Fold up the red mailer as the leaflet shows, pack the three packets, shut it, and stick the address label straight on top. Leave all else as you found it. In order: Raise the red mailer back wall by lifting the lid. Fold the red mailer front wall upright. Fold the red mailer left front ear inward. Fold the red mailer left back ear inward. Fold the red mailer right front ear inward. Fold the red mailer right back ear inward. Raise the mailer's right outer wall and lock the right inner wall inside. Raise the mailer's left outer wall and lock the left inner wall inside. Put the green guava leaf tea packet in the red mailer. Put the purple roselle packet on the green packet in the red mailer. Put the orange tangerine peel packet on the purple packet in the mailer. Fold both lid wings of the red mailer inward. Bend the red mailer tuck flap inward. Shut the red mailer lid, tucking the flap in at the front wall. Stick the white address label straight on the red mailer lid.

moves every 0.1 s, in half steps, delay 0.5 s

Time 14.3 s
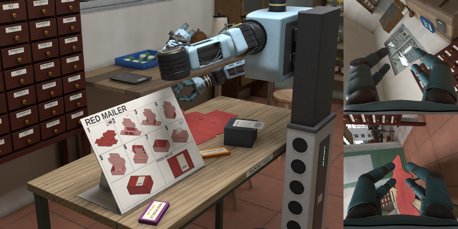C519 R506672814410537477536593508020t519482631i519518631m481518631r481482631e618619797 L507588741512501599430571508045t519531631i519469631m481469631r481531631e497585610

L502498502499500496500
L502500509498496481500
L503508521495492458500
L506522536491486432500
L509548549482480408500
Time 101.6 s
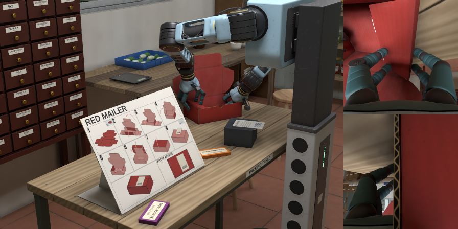C519 R564677787466569564411499454005t518489629i519510628m481509628r481488629e630603800 L519668767513596527410523462046t518531631i519469631m481472631r481531631e497579686

L497516495515494524500t500493499i500511498m500508498r500489498
L497516495517494524500t500493499i500510498m500509498r500488497
L499514496520494527500t500492499i500510498m500510497r500487497
L499514496524494528500t500493498i500510497m500510496r500487496
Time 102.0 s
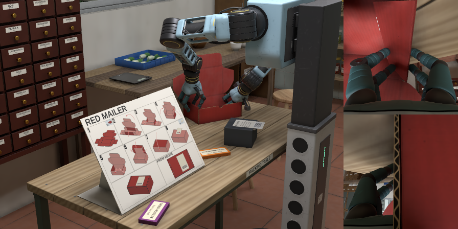C519 R564677787466569564411499454005t518489629i519510627m481509628r481488629e629603800 L518671766496595530409510459033t518524630i519475630m481483629r481523630e499576690

L499514496525494526500t500493498i500511497m500512495r500487495
L498512498518494519500t500493498i500511497m500513495r500486495
Lt500493498m500513494r500485494
L498506500505498505500t500492497i500510497m500514493r500484493
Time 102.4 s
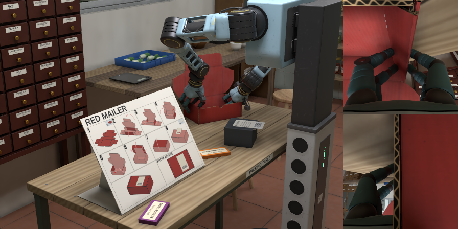C519 R564677787466569564411499454005t518489629i519510627m481509628r481488629e629603800 L517673766484591537410502457021t518518629i519481629m481488629r481518630e499576691

Li500511497m500515492r500484493
Lt500491497i500512496m500516491r500483492
hold
Lt501492498i500510497m500515492r500484493
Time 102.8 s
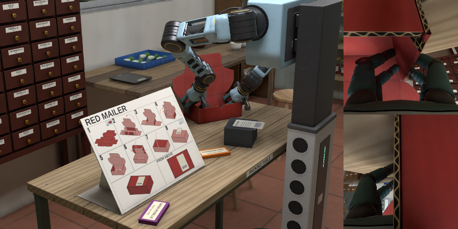C519 R564677787466569564411499454005t518489629i519510628m481509628r481488629e629603800 L516674765472584547411496454015t518516629i519485628m481490629r481515630e500579690

L498506500502500500500t501490497i500514495m500519490r500480491
L496506499508502502500t500489496i500516494m500521488r500478489
L494508501516504504500t500488495i500517493m500522487r500477488
L492508500522504503500t500488495i500517493m500523486r500476488
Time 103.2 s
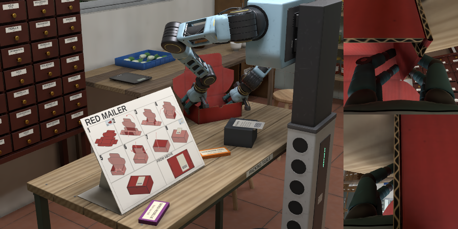C519 R564677787466569564411499454005t518489629i519510628m481509628r481488629e629603800 L516674765471583548411495454013t518515629i519485628m481491628r481515629e500580690

L491508502525504506500t500488495i500518492m500524485r500476487
L491512502525504506500t500488495i500519492m500525484r500475486
L491514502524502510500t500488495i500520491m500526482
L493516503524500510500t500488495m500527481r500474485
L494518501522500511500t500487495i500519491m500528480r500474484e505552470
